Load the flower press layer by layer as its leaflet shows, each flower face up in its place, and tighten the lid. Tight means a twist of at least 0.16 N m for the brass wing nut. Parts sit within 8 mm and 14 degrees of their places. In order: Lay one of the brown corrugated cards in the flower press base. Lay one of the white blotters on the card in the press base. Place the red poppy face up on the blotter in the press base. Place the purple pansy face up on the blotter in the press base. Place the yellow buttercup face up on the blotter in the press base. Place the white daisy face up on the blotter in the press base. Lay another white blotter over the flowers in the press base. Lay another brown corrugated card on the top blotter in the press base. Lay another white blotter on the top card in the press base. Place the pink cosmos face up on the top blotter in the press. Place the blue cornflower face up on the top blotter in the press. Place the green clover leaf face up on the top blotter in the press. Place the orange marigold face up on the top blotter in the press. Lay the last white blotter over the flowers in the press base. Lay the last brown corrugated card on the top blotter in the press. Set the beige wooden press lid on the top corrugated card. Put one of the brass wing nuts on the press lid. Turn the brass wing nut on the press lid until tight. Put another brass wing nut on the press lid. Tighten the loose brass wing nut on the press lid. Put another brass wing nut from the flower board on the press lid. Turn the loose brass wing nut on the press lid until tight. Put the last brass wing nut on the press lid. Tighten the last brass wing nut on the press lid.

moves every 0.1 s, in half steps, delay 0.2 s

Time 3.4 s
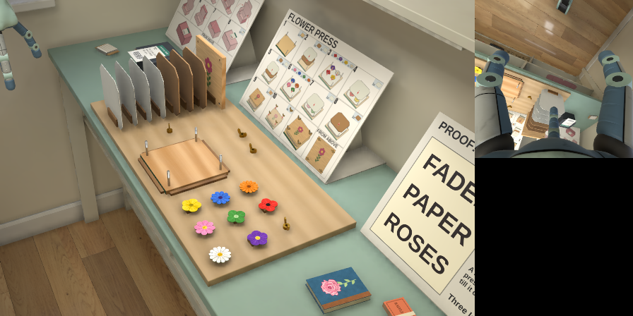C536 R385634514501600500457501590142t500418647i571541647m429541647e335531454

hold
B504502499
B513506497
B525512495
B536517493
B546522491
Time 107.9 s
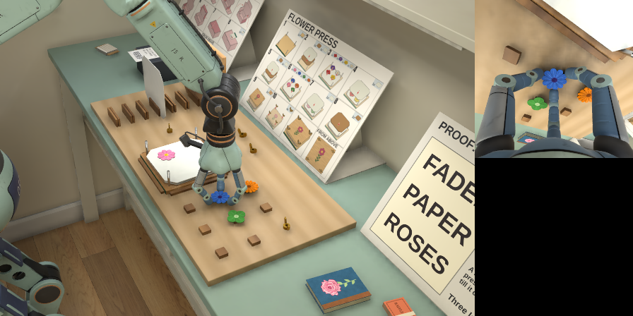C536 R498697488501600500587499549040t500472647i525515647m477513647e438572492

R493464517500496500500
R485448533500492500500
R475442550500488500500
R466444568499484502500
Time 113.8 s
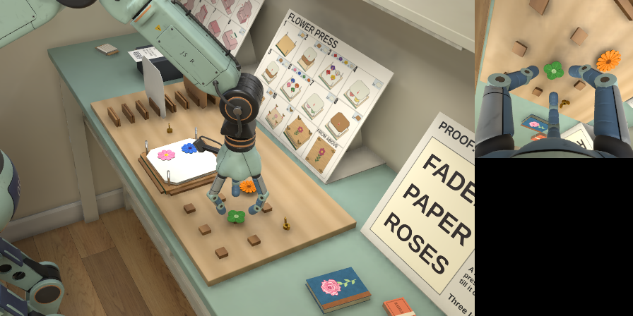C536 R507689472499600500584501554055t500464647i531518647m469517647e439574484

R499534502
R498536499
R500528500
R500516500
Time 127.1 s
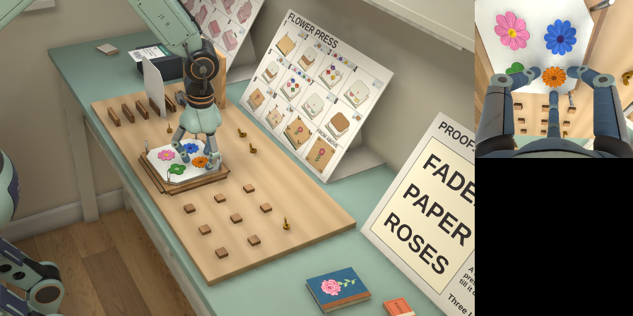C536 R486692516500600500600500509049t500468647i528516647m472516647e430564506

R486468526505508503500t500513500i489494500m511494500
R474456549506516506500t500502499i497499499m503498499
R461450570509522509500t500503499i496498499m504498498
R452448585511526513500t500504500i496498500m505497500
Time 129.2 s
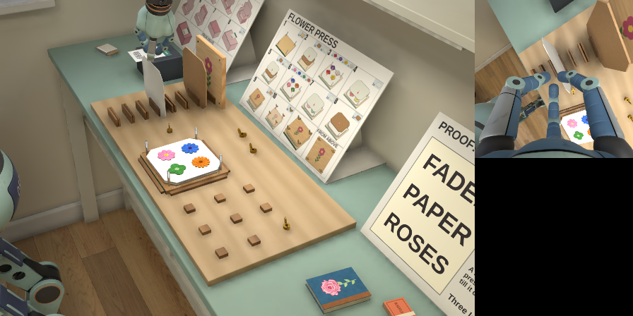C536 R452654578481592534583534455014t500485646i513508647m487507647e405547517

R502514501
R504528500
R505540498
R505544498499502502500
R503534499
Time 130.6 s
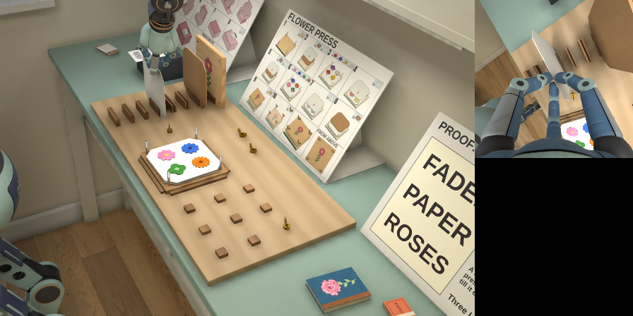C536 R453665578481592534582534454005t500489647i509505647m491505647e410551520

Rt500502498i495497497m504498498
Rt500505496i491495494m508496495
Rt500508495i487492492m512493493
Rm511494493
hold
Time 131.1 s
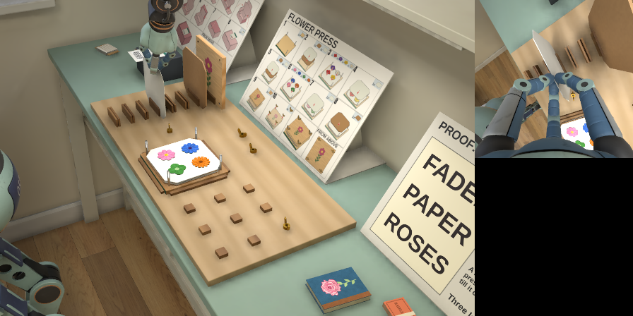C536 R453665578481592534582534454000t500492646i508505647m493503646e410551520

hold
R500490500
R501476498
R504458493
R509446482
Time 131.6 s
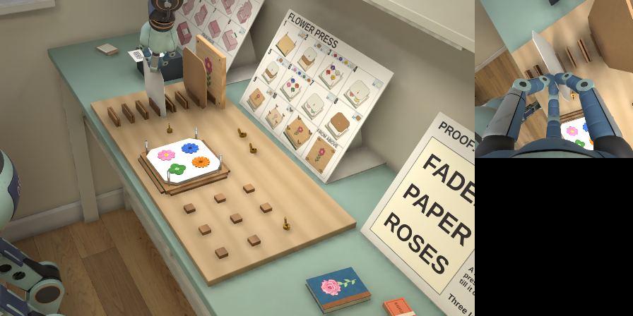C536 R453663578481592534582534454000t500493646i508504647m494503646e409550519

R523444458
R539448432500498500500
R551462414
R556476403
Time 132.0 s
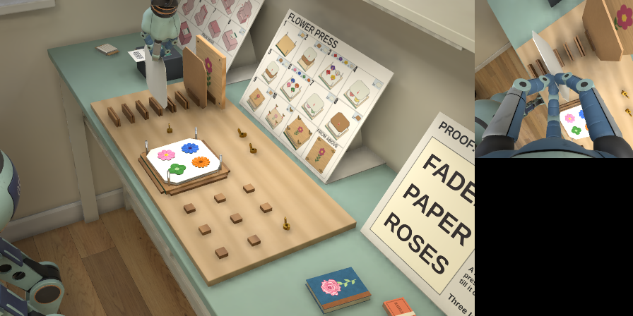C536 R458651569481592534582534454000t500493646i508504647m494503646e406546513

R555488405503498499500
R554492407507496495500
R545494420517490484500
R534494432528484477500
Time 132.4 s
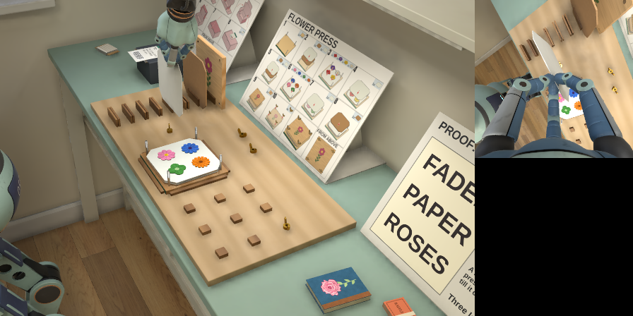C536 R470647548482591537584534457000t500493646i508504647m494503646e410546505

R519500440535480469500
R510508439536478462500
R499518434535480460500
R489528431535486460500
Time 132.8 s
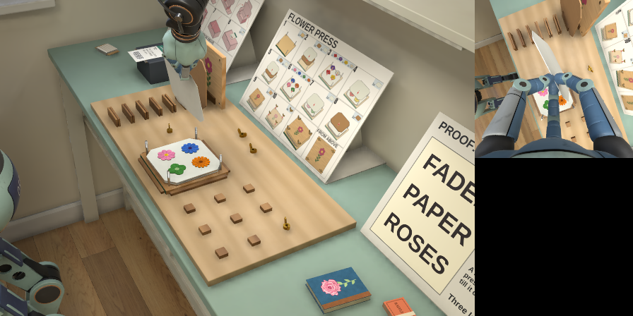C536 R475647534494582557595522477000t500493646i508504647m494503646e409544496

R480538428538492459500
R476548430538496459500
R471556435538504459500
R469562440538512459500
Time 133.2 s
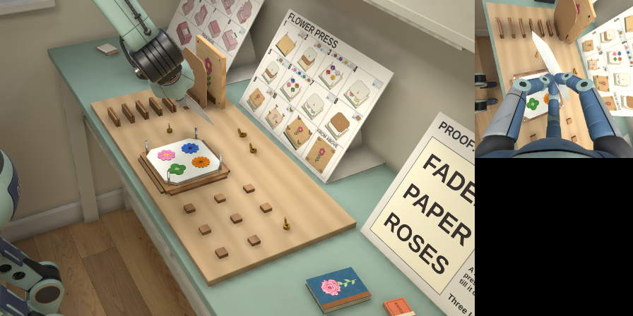C536 R472654520512562577599498487000t500493646i508504647m494503646e413547486

R468568449537520456500
R471570462533526456500
R471572473524530456500
R474568484515532458500
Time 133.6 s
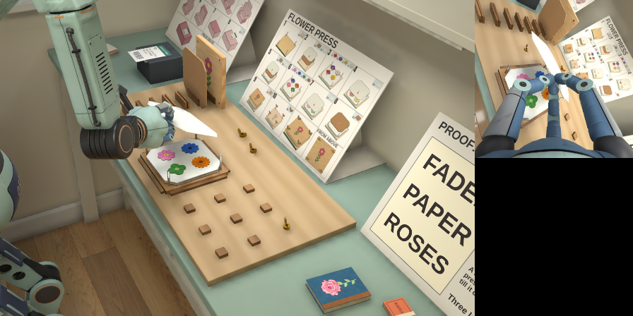C536 R466667509539531587591473469000t500493646i508504647m494503646e428563468

R483552493506526467500
R490534497501518480500
R494516499500508491500
R497504501499502497500
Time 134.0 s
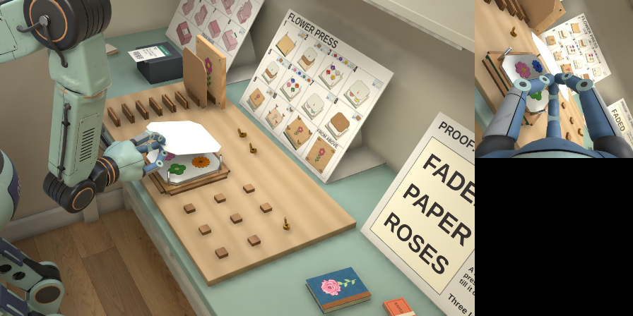C536 R463678507560513579575456450000t500493646i508504647m494503646e439585460

hold
hold
hold
hold
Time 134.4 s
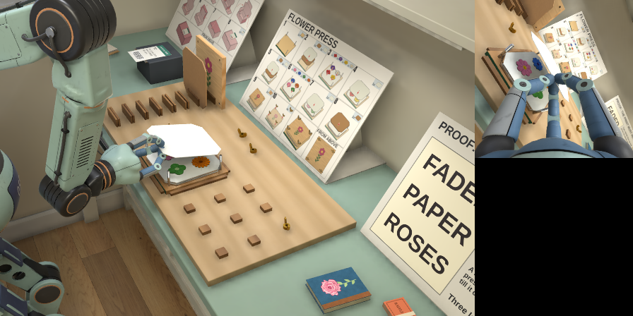C536 R462679507561512578574455449000t500493646i508504647m494503646e440586459

hold
R500508500
R500518500500498500500
R500528500
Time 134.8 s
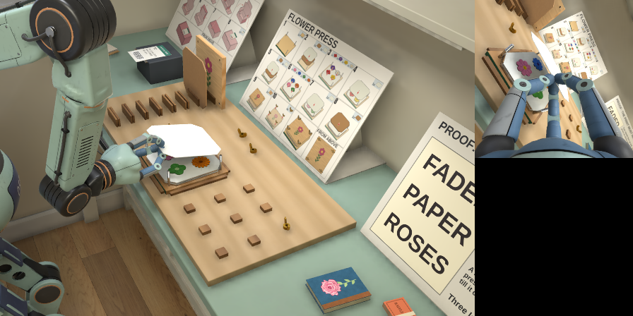C536 R462679507561512578574455449000t500493646i508504647m494503646e440587459

R500534500499498502500
R500534500494498506500
R498526499487498507500
R496514498482500508500
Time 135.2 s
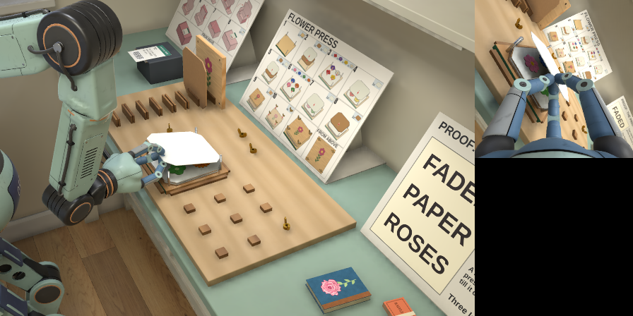C536 R462686507559514579575456451000t500493646i508504647m494503646e442592458

R496508500478500511500
R496504500475500514500
R497502501476500512500
R497502501482500508500
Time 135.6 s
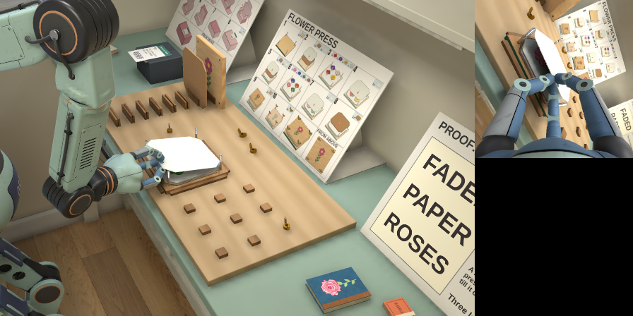C536 R461689506558531576579455459000t500493646i507504647m494503646e440584461

R497502501488500505500t500506497i491495495m508496495
Rt500502499i497498499m503499499
Rt500499500i501500500m499501500
Rt500497500i503502500m498502500
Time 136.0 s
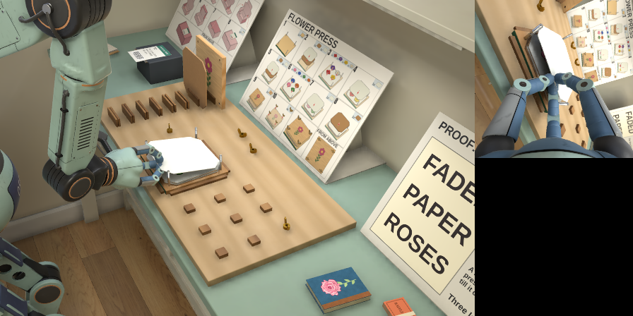C536 R461690506556540572581454463000t500492647i508505647m493503646e438579465

Rt500495500i504502500m496503500
Rt500494499i505503499m494504499
Rt500495500m495504500
Rt500498500i502501500m497502500
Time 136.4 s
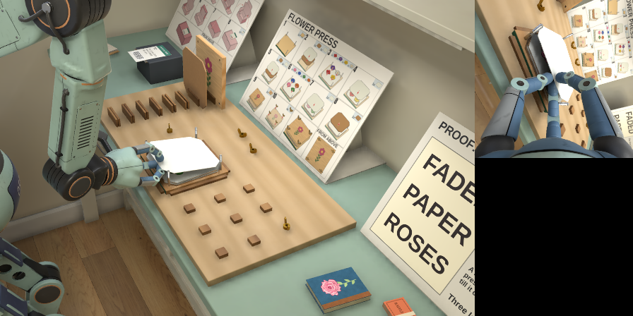C536 R461690506556541572581454463009t500487646i511507647m490505646e438579465

hold
hold
R496500498
R491500495
R486498492
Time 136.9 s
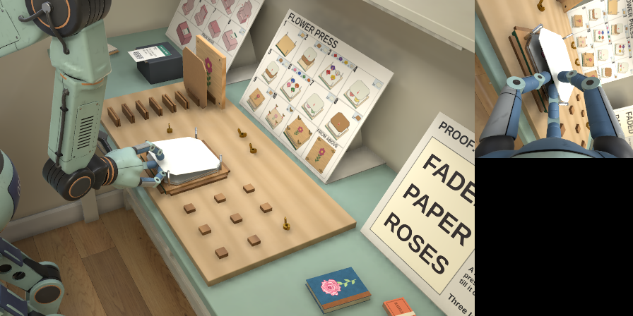C536 R461690506556541572581454463014t500485646i514508647m487507646e438579465

R483492489501500498500
R486474492506498492500
R495456502510496490500
R511446522515490497500
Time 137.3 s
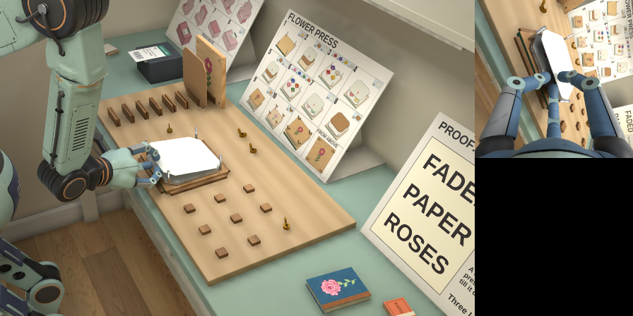C536 R458688505557539572580453463014t500485646i514508647m487507646e436578461

R526442545520480506500
R536444569522468518500
R542450583521460529500
R544456592512456536500
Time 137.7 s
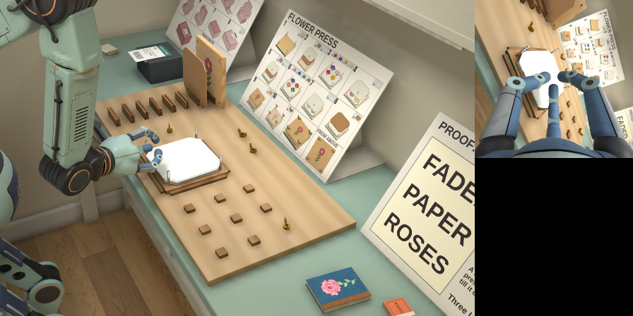C536 R461676512548530583584459466014t500485646i514508647m487507646e433570469

R542458595502456539500
R538458595489460542500
R536460598481464544500
R531464598473472542500
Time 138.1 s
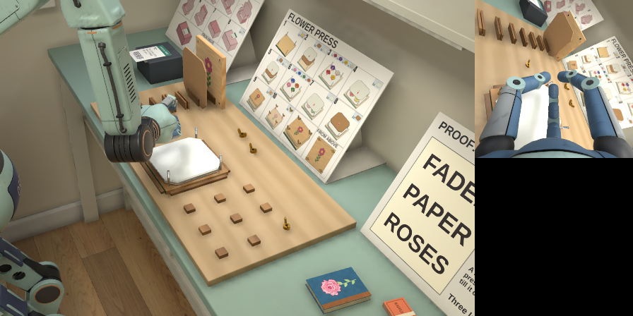C536 R469667532509534594599486495014t500485646i514508647m487507646e432564485

R530464600463480539500
R526468600456488535500
R521472600452496531500
R517476595449508527500
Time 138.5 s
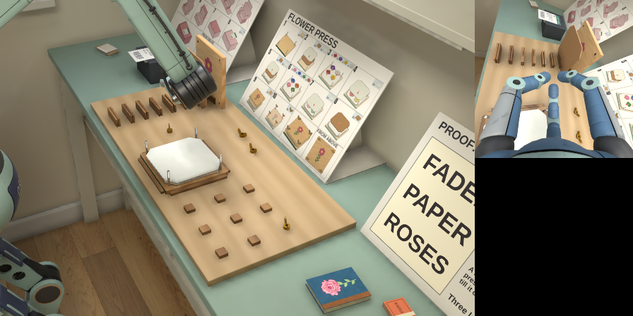C536 R475659553478553582597518514014t500485646i514508647m487507646e429562501

R512480592448516522500
R507484592448524517500
R504490590450530512500
R500494584455534508500
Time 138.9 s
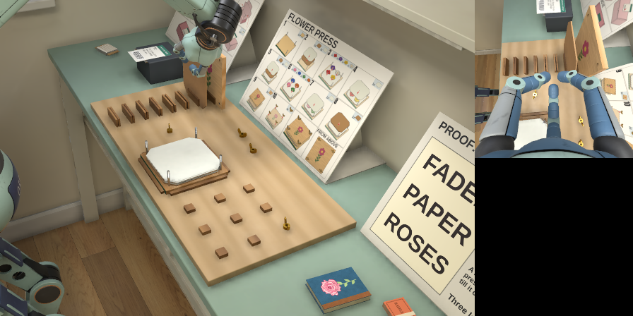C536 R478655573470576558592539496014t500485646i514508647m487507646e426563515

R499496574460536503500
R499498554472530501500
R498500533485520499500
R500502513494510499500
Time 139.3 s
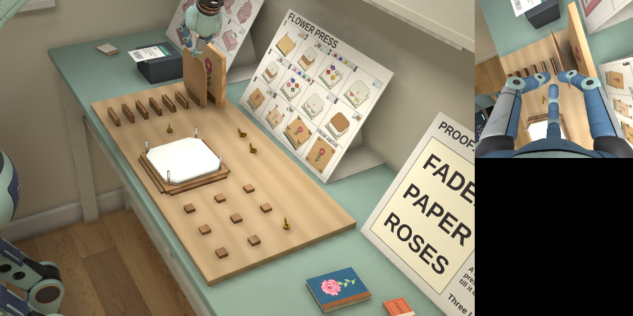C536 R479654590478590537585536462014t500485646i514508647m487507646e423565527

hold
R500500500
R500500500500500500500
hold
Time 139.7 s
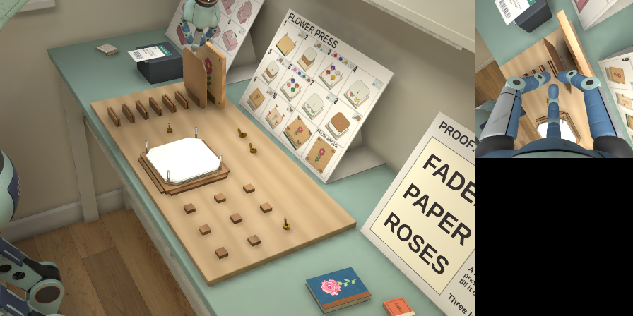C536 R479654593481592534583534455014t500485646i514508647m487507646e423566528

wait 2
R501508498
R501518498
R503530499
R504538497
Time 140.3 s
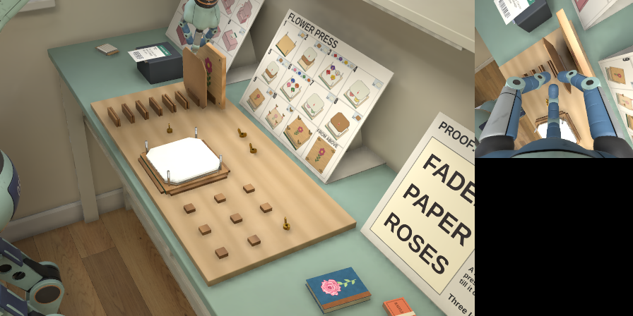C536 R479656593481592534583534455014t500485646i514508647m487507646e423566528

R504538497
R503532499
R500522500
R500510500
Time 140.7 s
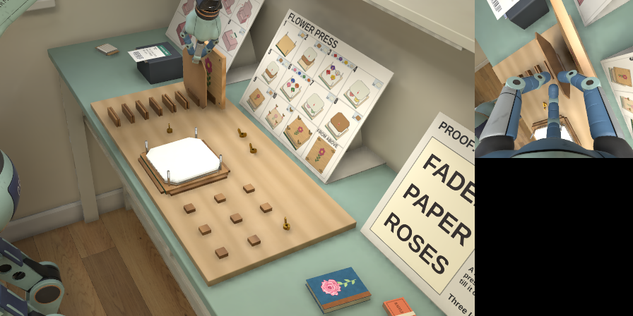C536 R480664592481592534583534455014t500485646i514508647m487507646e425570529

R500504500
hold
hold
Rt500505500i495497500m504498500
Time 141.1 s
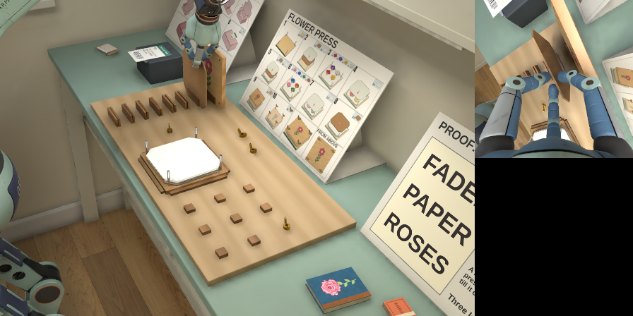C536 R480665592481592534583534455014t500485646i514508647m487507646e426570529

hold
Rt500505500i495497500
Rt500505500i495497499m504498500
Rt500499500i499500499m504498500
Rt500499500m504498500
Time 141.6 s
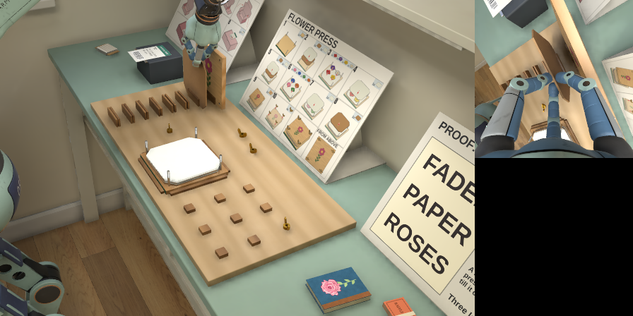C536 R480665592481592534583534455005t500490647i510506648m490505646e426570529

Rm505498500
Rt500503499i496498498m502499499
Rt500507497i492495496m506497496
Rt500509495i488493493m509495493
Rt500509496i487493493m511495493
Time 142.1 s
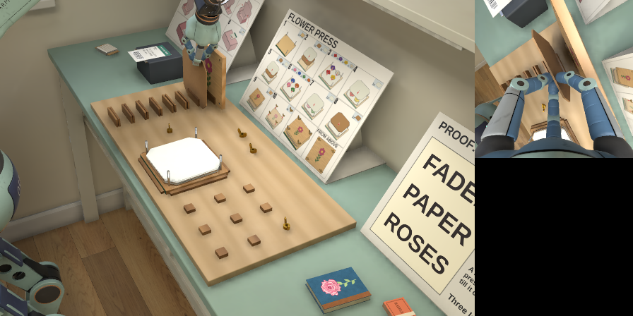C536 R480665592481592534583534455004t500490647i510506647m493503647e426570529

Rm510495494
hold
hold
R500490500i488493493
R501478498
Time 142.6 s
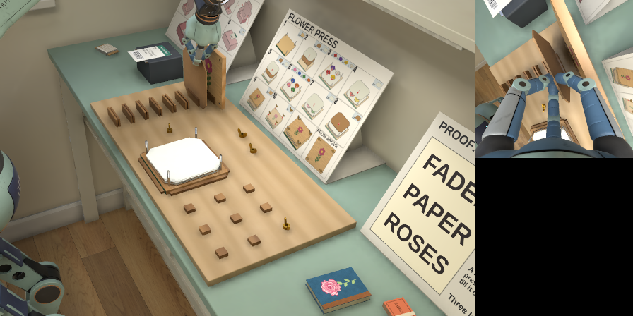C536 R480665592481592534583534455001t500492646i509506647m494503646e426570529

R503462495
R508450486
R520444463
R535446439
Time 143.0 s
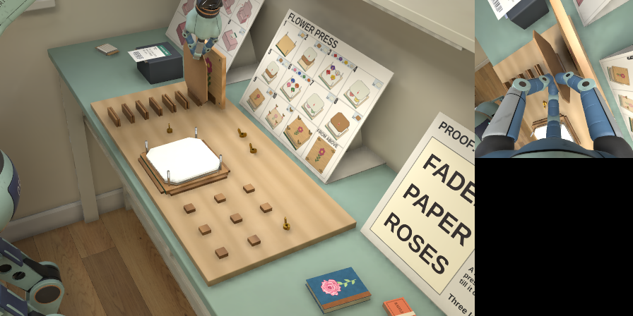C536 R481658591481592534583534455001t500492646i509506647m494503646e424567528

R547460421
R553474410
R554484404
R549492404503498499500
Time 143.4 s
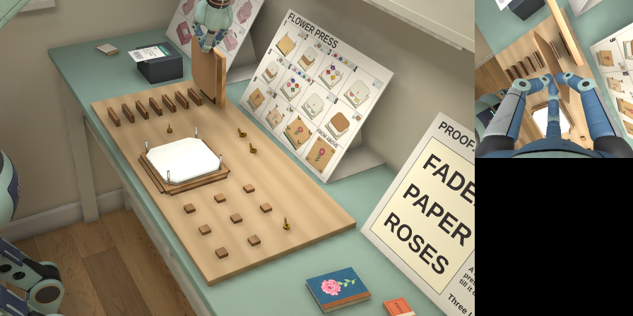C536 R490649575481592534583534455001t500492646i509506647m494503646e426565519

R536502408513490493500
R517508414525484486500
R496514418534480479500
R482522420538478471500
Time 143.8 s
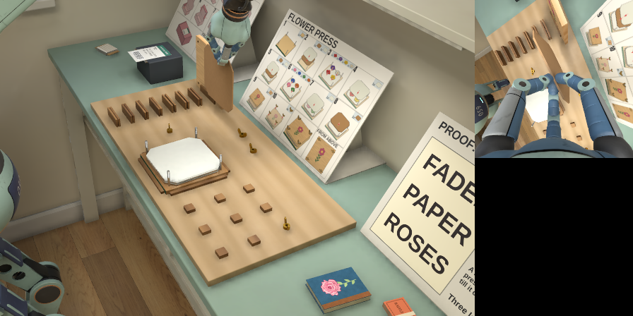C536 R497648555483589542587534464001t500492646i509506647m494503646e429563509

R472526421538480466500
R469530422537482465500t500507496m510496495
R466532423533486463500
R462536423532490461500
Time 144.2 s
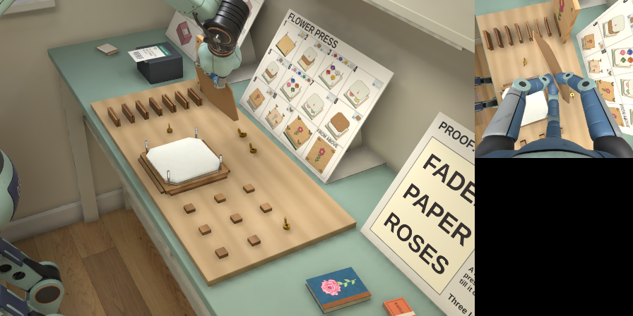C536 R492654538494576565597519486001t500492646i509506647m494503646e425556496

R457540427532494461500
R453544432532498461500
R450546437535506460500
R445546441535512460500
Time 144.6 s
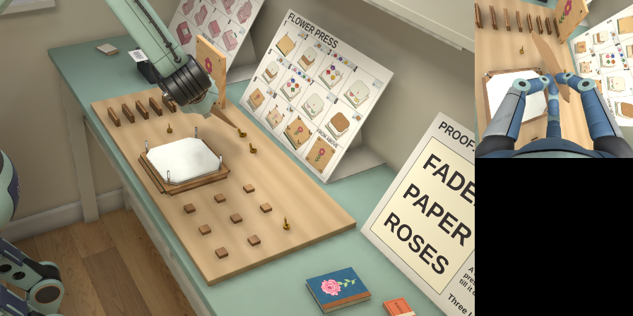C536 R483662523511557582599493491001t500492646i509506647m494503646e425557484

R442548447533520459500
R443548454528528460500
R443546463522534464500
R445542471515536467500
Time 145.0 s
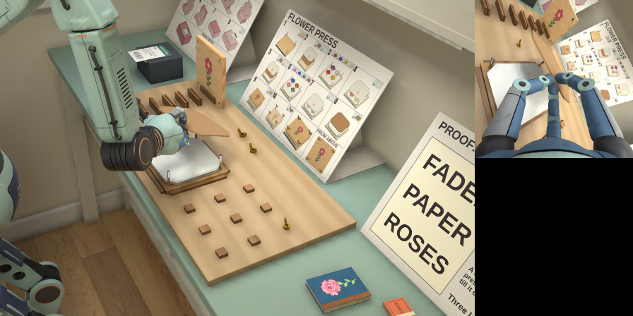C536 R471671512537528588591468472001t500492646i509506647m494503646e433569469

R458532480506530476500
R473518490501520485500
R488508496
hold
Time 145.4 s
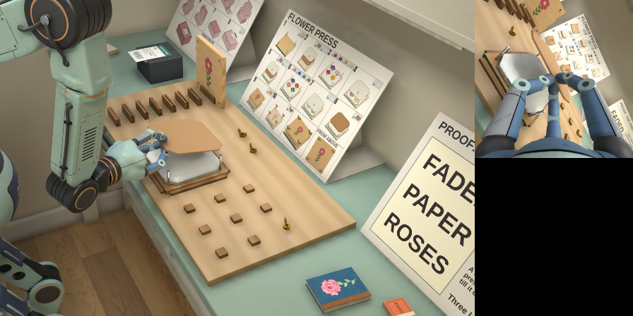C536 R463677507560513579574455450001t500492646i509506647m494503646e439584460

hold
R499500502500500500500
hold
hold
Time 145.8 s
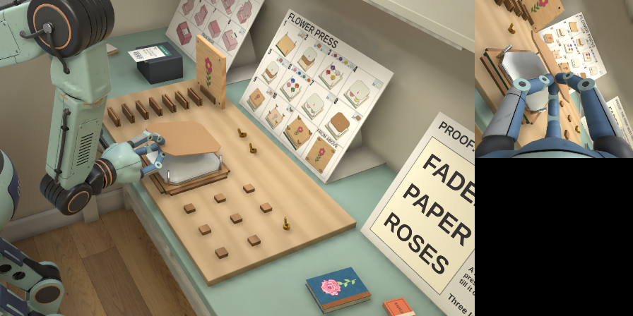C536 R462678507561512578574455450001t500492646i509506647m494503646e439585460

hold
R502508501
R502518501
R500532500500498500500
R499540502499498502500
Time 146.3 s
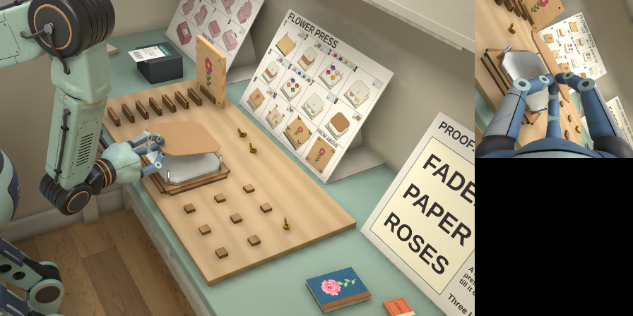C536 R463679507561512578574455450001t500492646i509506647m494503646e440587459

R499538502495500504500
R497530501490500506500i487492492m510497494
R497518501482500508500
R497508501476500510500
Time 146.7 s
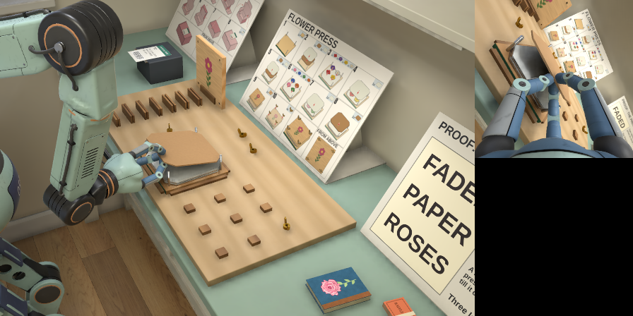C536 R462687507560515579575455451001t500492646i509506647m494503646e442592459

R496504500475500514500
R496502500476500515500
R497500501481500510500
R500500500488500505500t500505497i490494495m507498496
